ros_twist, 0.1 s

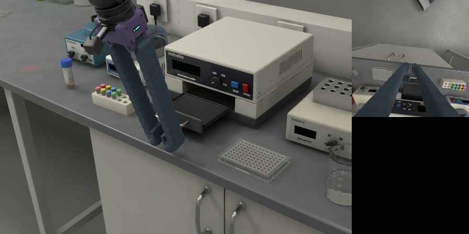R 567 -685 57, 20 -22 -95, 71 70 -1, 17. Camera -329 -662 621, 86 -5 -50, -9 -100 -5

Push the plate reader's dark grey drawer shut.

twist: {linear: {x: 0.106, y: 0.073, z: -0.028}, angular: {x: 0.00, y: 0.00, z: 0.00}}
gripper: {position: 0.017}
